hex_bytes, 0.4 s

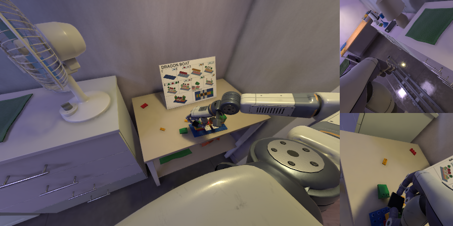R 138 500 362, 0 100 0, -88 0 48, 16, tips 18 25 107, 18 67 108, 6 44 63, -10 43 56, -22 42 51. L -344 77 41, -1 100 -6, 100 2 4, 96, tips 15 12 123, 21 -106 124, 4 -106 125, -13 -107 122, -28 -104 102. Base. Head -29 48. Camera 599, 0 74 67, 100 0 0

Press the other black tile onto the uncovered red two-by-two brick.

6B57557B37FE802B7AFE1800800800800800800800800800800800800800800800800800800800800800000800800800800800800800800800800800800800800800800800800800800
